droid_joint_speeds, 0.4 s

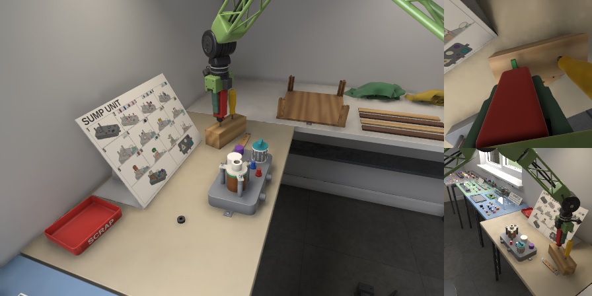R joints 12 55 78 0 47 -17, 1000 -198 140, 0 0 -100, 8 -100 0, 41. Torso joints 761. Camera 387 480 546, 56 -63 -53, -75 -66 -2

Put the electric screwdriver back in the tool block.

[0.00, 0.00, 0.00, 0.00, -0.01, 0.00, 0.41, 0.000]
